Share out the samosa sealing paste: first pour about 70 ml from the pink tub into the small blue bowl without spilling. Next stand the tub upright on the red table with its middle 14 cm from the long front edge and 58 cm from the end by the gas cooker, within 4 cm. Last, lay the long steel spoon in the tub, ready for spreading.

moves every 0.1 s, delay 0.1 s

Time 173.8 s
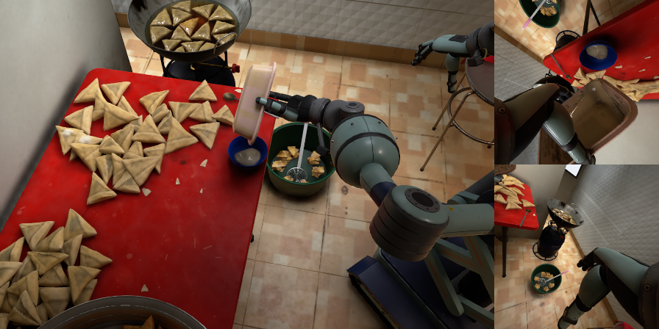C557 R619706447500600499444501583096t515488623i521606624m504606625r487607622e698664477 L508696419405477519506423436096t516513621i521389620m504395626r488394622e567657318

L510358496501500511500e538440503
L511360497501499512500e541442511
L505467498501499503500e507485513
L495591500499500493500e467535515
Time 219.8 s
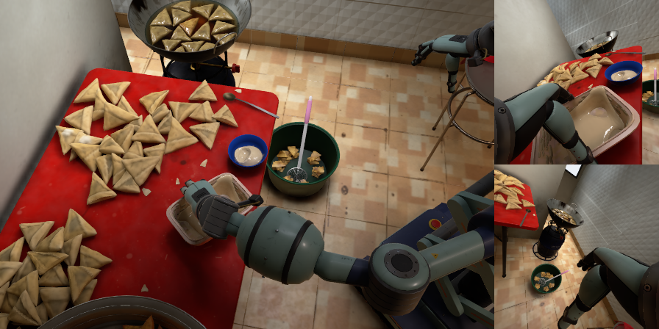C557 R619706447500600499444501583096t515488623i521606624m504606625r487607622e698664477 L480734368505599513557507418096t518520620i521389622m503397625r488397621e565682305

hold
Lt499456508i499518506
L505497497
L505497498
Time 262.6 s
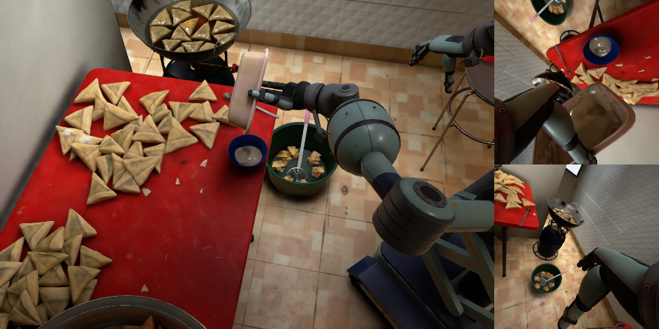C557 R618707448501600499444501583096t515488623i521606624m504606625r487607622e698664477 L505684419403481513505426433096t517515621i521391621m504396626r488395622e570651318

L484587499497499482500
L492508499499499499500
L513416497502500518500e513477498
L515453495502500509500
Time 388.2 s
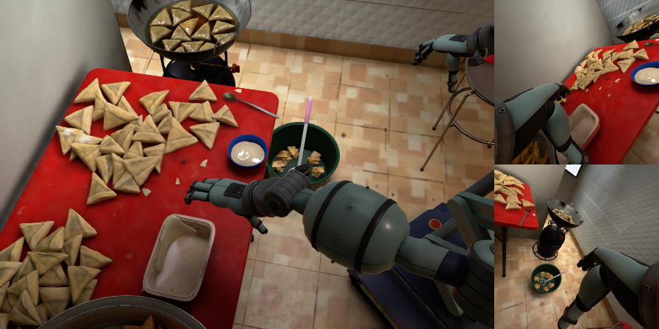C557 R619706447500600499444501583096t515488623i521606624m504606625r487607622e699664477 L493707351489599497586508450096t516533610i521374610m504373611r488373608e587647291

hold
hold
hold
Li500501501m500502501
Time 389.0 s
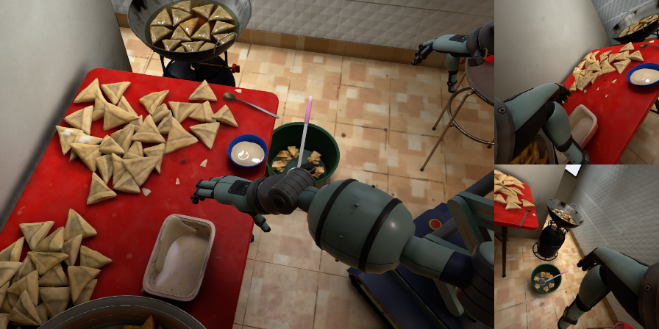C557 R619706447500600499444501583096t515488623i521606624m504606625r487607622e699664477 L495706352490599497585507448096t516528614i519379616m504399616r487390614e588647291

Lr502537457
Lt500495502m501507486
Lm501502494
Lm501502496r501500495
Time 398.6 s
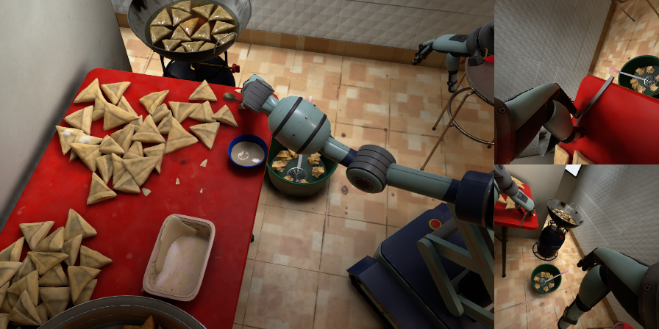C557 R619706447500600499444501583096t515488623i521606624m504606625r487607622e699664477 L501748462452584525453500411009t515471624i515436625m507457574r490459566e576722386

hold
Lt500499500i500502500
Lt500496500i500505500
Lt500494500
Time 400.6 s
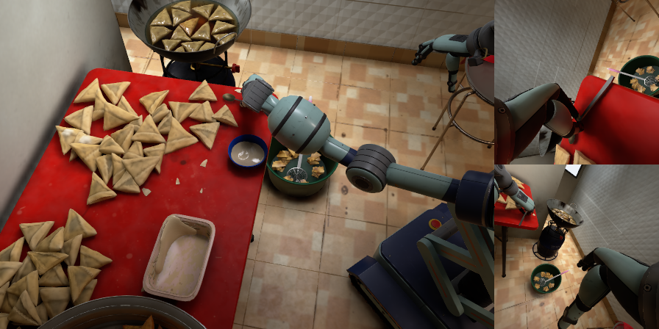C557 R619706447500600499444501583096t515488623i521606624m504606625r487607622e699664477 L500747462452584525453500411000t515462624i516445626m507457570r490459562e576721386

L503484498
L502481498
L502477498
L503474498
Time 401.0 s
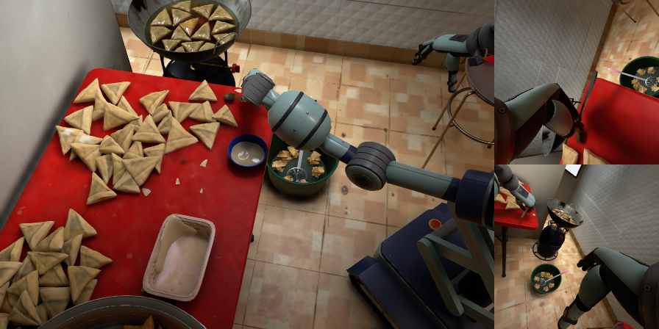C557 R619706447500600499444501583096t515488623i521606624m504606625r487607622e699664477 L501741462452584525453500411000t515462624i516445626m507457570r490459562e575719386

L503474498
L503478498
L503487498
L502495498
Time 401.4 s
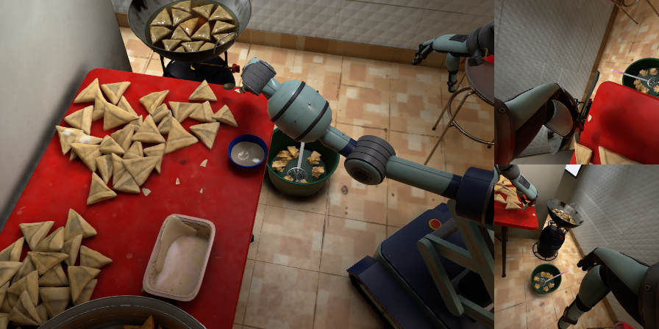C557 R619706447500600499444501583096t515488623i521606624m504606625r487607622e699663477 L501731462452584525453500411000t515462624i516445626m507457570r490459562e574714387

hold
hold
L502497495501498500500
L500495490500496500500
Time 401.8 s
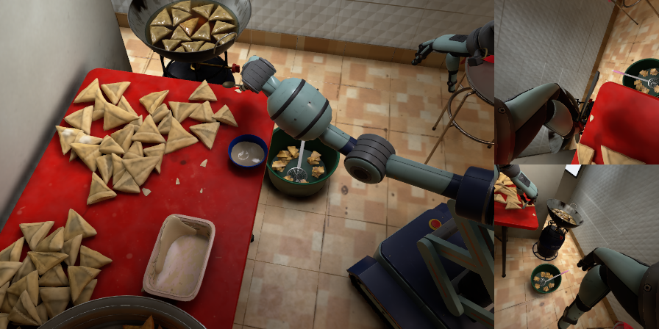C557 R619706447500600499444501583096t515488623i521606624m504606625r487607622e699664477 L501730462452584525453500411000t515462624i516445626m507457570r490459562e574713387

L497492483500493500500
L495490476500490500500
L493489467500487499500
L491488462500484499500
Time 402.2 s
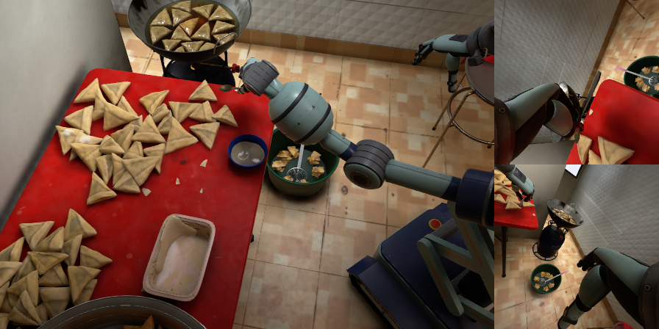C557 R619706448500600499444501583096t515488623i521606624m504606625r487607622e699664477 L499727456450584520462500407000t515462624i516445626m507457570r490459562e574717385

L489490459500482499500
L489494458500481498500
L489497459501481498500
L489498459500481499500e500508492
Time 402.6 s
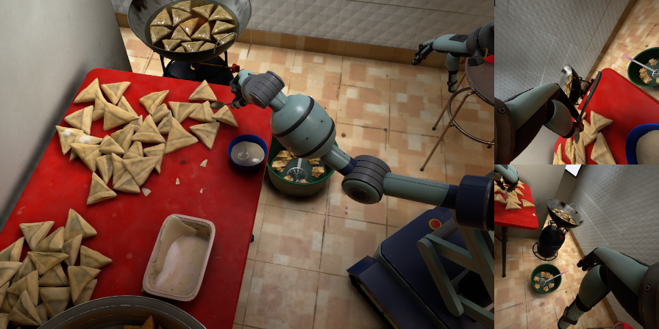C557 R619706447500600499444501583096t515488623i521606624m504606625r487607622e699664477 L494724439448585507487500401000t515462624i516445626m507457570r490459562e573724378

L489499458500481499500
L490499459500481498500
L489499459500481498500
L489498459500481499500
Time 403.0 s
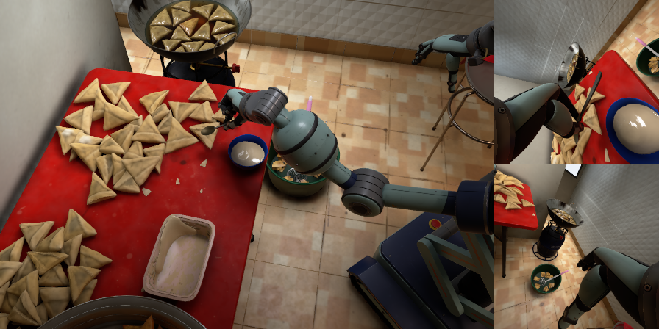C557 R619706448500600499444501583096t515488623i521606624m504606625r487607622e699663477 L489724422450586493515501401000t515462624i516445626m507457570r490459562e572729373

L489499460501481499500
L489499461501482499500
L489499461501482499500
L489499462501481499500
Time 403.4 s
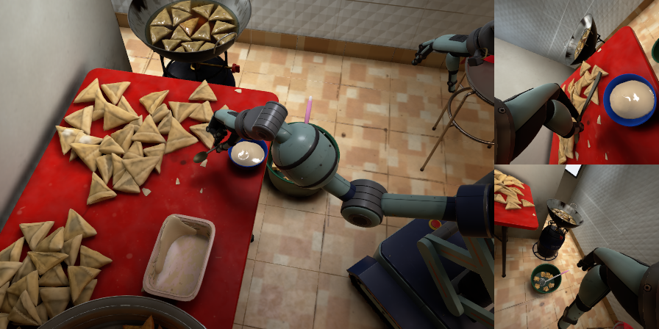C557 R619706447500600499444501583096t515488623i521606624m504606625r487607622e699663477 L484724404455587481541501409000t515462624i516445626m507457570r490459562e571731367

L489499461501481499500
L489499461501481499500
L489499461501481499500
L489499460501481499500
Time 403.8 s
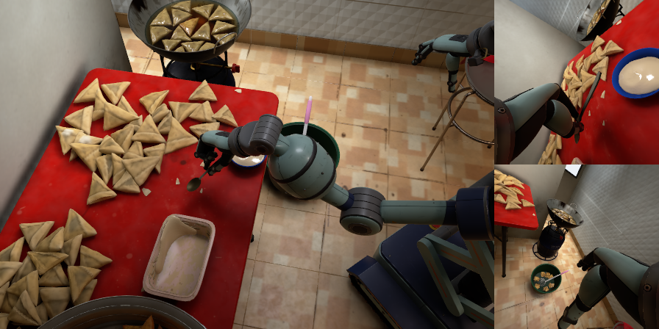C557 R619706447500600499444501583096t515488623i521606624m504606625r487607622e699663477 L479724388464589471565502424000t515462624i516445626m507457570r490459562e570731362

L489499460501481499500e495492497
L488499459501482499500
L488499459501482499500
L488499458501482499500
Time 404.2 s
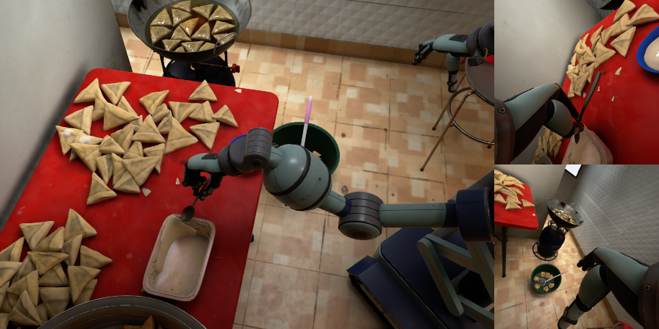C557 R619706447500600499444501583096t515488623i521606624m504606625r487607622e699663477 L474724371474590464583502444000t515462624i516445626m507457570r490459562e568729358

L489500460501483500500
L489502461501485500500
L491505464501489500500
L492506467500492500500
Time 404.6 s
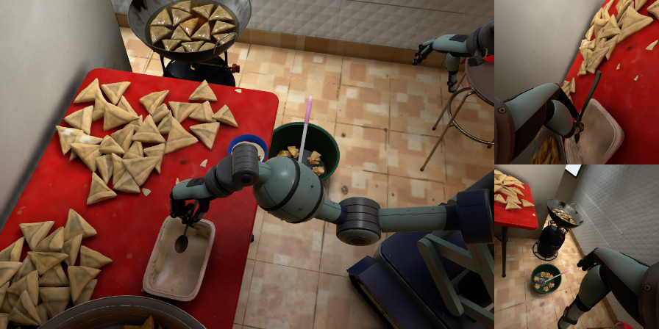C557 R619706447500600499444501583096t515488623i521606624m504606625r487607622e699663477 L469724354485590460594501466000t515462624i516445626m507457570r490459562e565725353

L493507473500496500500
L495507479500498500500
L498505486
L499504492
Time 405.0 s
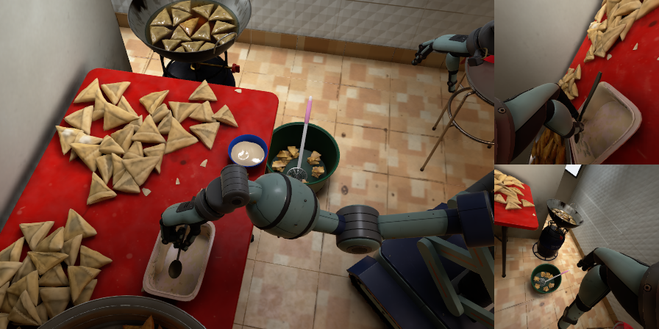C557 R619706447500600499444501583096t515488623i521606624m504606625r487607622e699663477 L466727342488591460597501474000t515462624i516445626m507457570r490459562e564724348

hold
L501500498
hold
hold
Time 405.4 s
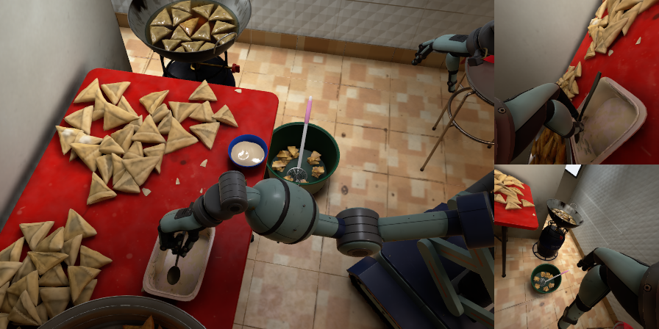C557 R619706447500600499444501583096t515488623i521606624m504606625r487607622e699663477 L465729340488591459597501474000t515462624i516445626m507457570r490459562e564725346

L502503499
L502508500
L501514500
L501519500
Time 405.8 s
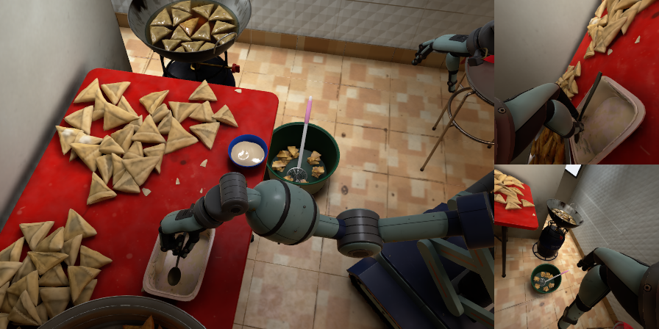C557 R619706447500600499444501583096t515488623i521606624m504606625r487607622e699663477 L466730340488591459597501474000t515462624i516445626m507457570r490459562e564726346

L502520500
L502518499
L502514499
L501510500
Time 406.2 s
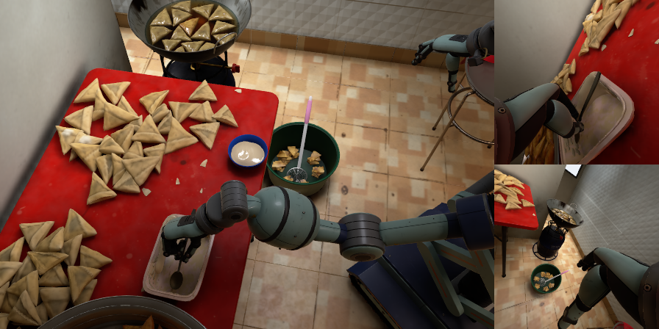C557 R619706447500600499444501583096t515488623i521606624m504606625r487607622e699663477 L466738340488591459597501474000t515462624i516445626m507457570r490459562e566730346

L501506499
L501503499
L502501499
hold
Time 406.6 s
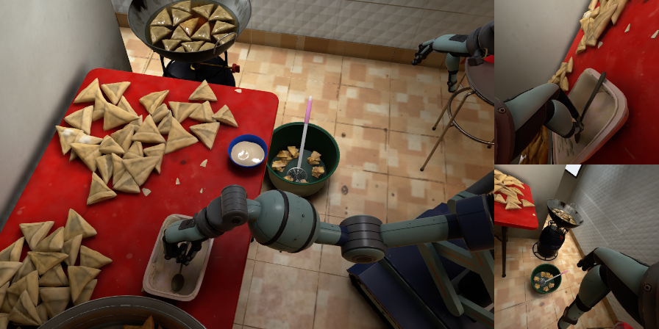C557 R619706447500600499444501583096t515488623i521606624m504606625r487607622e699663477 L466741340488591459597501474000t515462624i517446626m507457570r490459562e567732346

hold
hold
hold
hold
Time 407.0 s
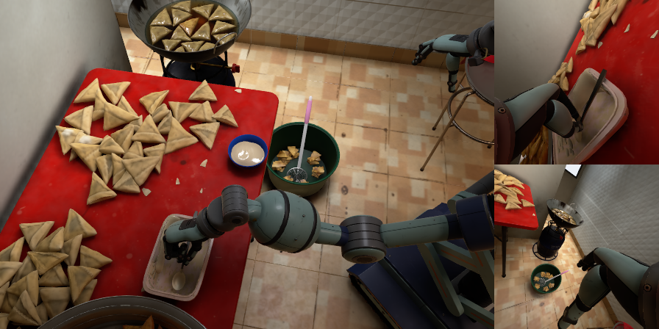C557 R619706447500600499444501583096t515488623i521606624m504606625r487607622e699663477 L466741340488591459597501474000t514461623i517447625m507457570r490459562e567732346

hold
Lm500500499
hold
hold
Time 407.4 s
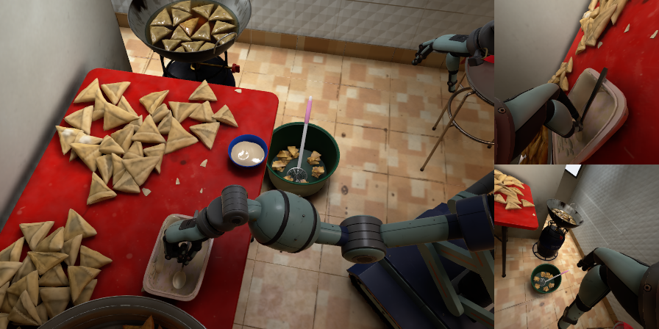C557 R619706447500600499444501583096t515488623i521606624m504606625r487607622e699663477 L466741340488591459597501474000t514460623i517448625m507457570r490459562e567732346

Lt501499500
Lt501500500i500500499
Lt501506501i499494500m500500502r500500502
Lt500512501i498487501m499500504r500500503
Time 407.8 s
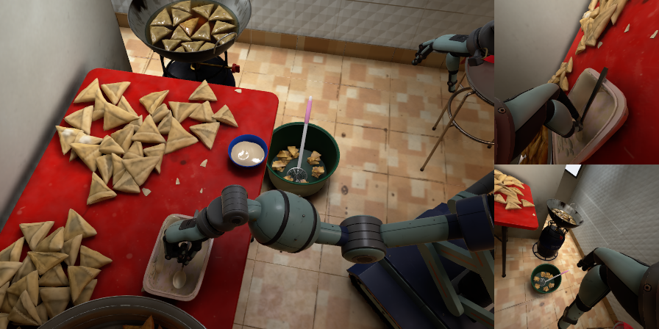C557 R619706447500600499444501583096t515488623i521606624m504606625r487607622e699663477 L466741340488591459597501474000t514460623i517448625m507457569r490459562e567732346

Lt500513501i498486501m500500502r500500504
Lt500509500m500500502
Lm500500502
hold
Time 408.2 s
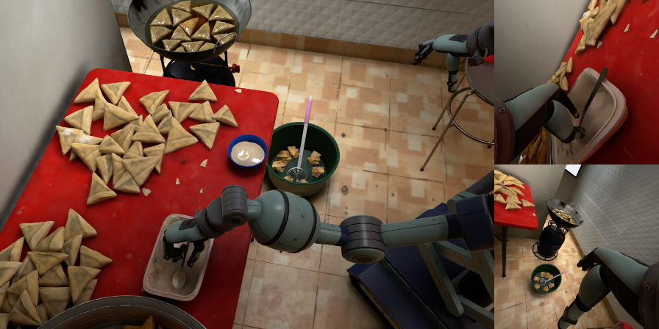C557 R619706447500600499444501583096t515488623i521606624m504606625r487607622e699663477 L466742340488591459597501474012t514473624i515434626m507457572r490459566e567732346

hold
hold
L501499499
L501498499
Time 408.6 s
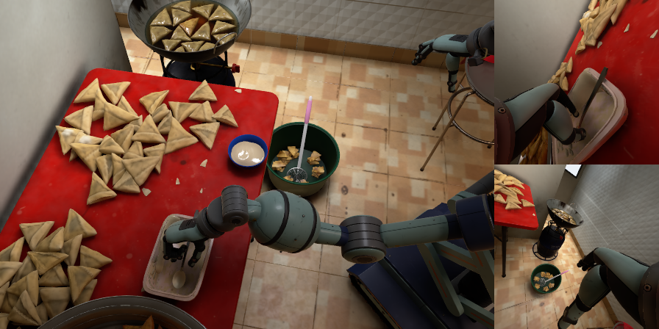C557 R619706447500600499444501583096t515488623i521606624m504606625r487607622e699663477 L466742340488591459597501474014t515474624i515433626m506457574r490459566e567732346

L501497499
L501493499
L501488499
L502481499
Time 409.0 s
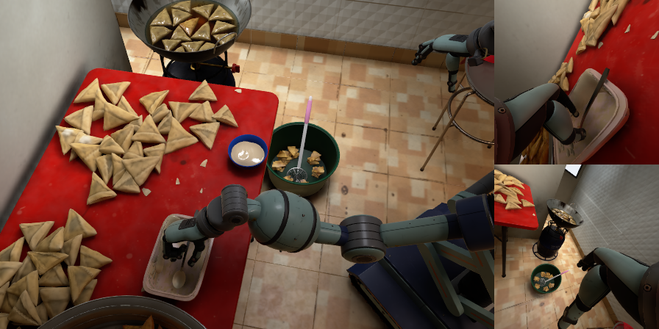C557 R619706447500600499444501583096t515488623i521606624m504606625r487607622e699663477 L466740340488591459597501474014t515474624i515433626m506457574r490459566e567731346

L502473499
L503467499
L506463499
L513464500
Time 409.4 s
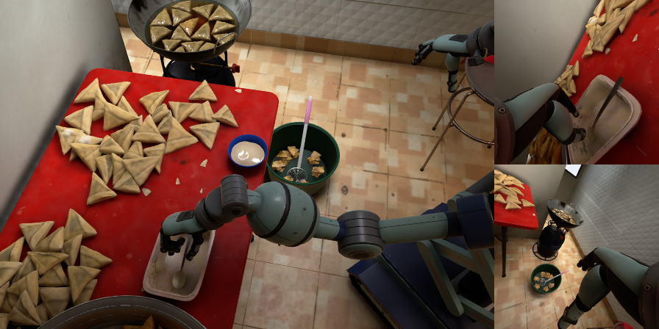C557 R619706447500600499444501583096t515488623i521606624m504606625r487607622e699663477 L466730340488591459597501474014t515474624i515433626m506457574r490459566e564726346

L520467501
L527471502
L534475503
L535479503e503506511
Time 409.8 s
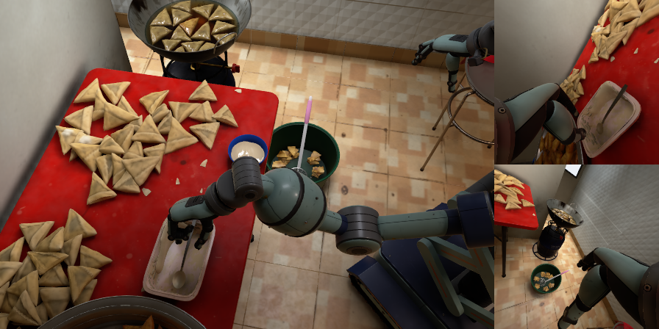C557 R619706447500600499444501583096t515488623i521606624m504606625r487607622e699663477 L473716341488590459597501474014t515474624i515433626m506457574r490459566e563723347

L531482502
L525486501
L517490501
L510495500
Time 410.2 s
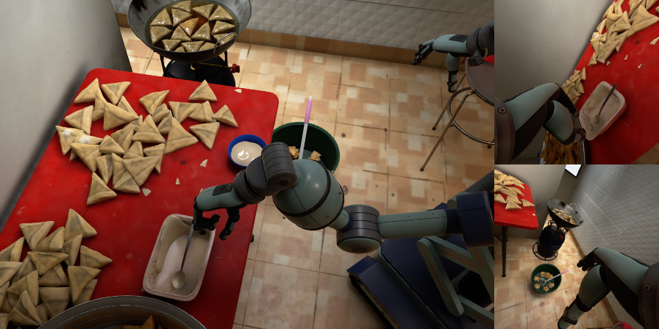C557 R619706448500600499444501583096t515488623i521606624m504606625r487607622e699664477 L486708342487590459597502474014t515474624i515433626m506457574r490459566e564726349

hold
hold
hold
hold
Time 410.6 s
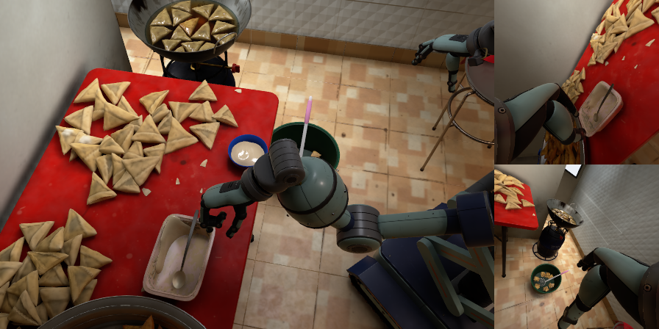C557 R619706447500600499444501583096t515488623i521606624m504606625r487607622e699664477 L488707342488591459597501474014t515474624i515433626m506457574r490459566e565726349

hold
hold
hold
hold
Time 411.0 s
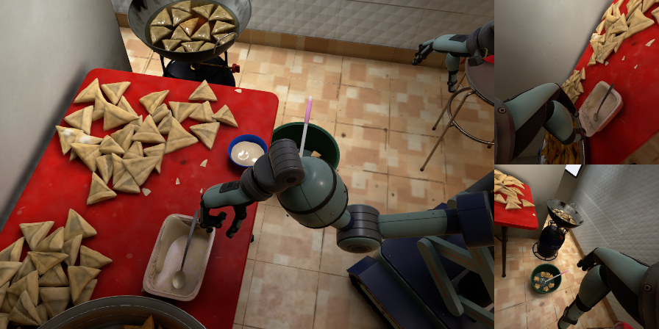C557 R619706447500600499444501583096t515488623i521606624m504606625r487607622e699664477 L488707342488591459597501474014t515474624i515433626m506457574r490459566e564726349

hold
hold
hold
hold
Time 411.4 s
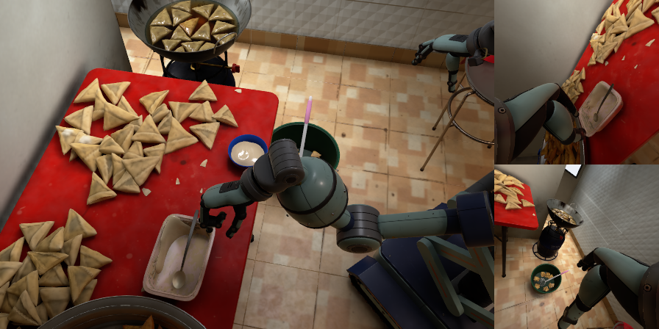C557 R619706447500600499444501583096t515488623i521606624m504606625r487607622e699664477 L488707342488591459597501474014t515474624i515433626m506457574r490459566e564726349

hold
hold
hold
hold
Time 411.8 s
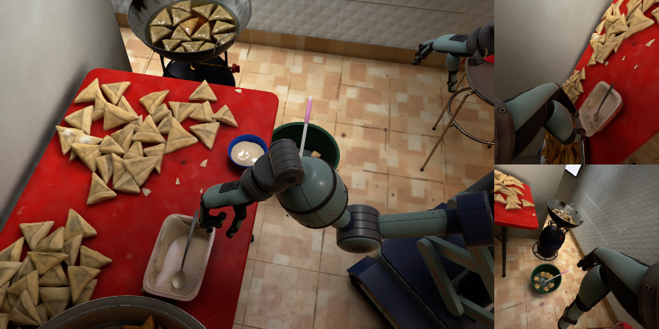C557 R619706447500600499444501583096t515488623i521606624m504606625r487607622e699664477 L488707342488591459597501474014t515474624i515433626m506457574r490459566e564726349

hold
hold
hold
hold
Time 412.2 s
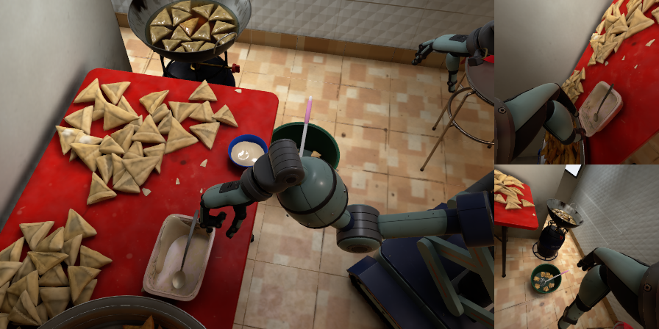C557 R619706447500600499444501583096t515488623i521606624m504606625r487607622e699664477 L488707342488591459597501474014t515474624i515433626m506457574r490459566e564726349

done
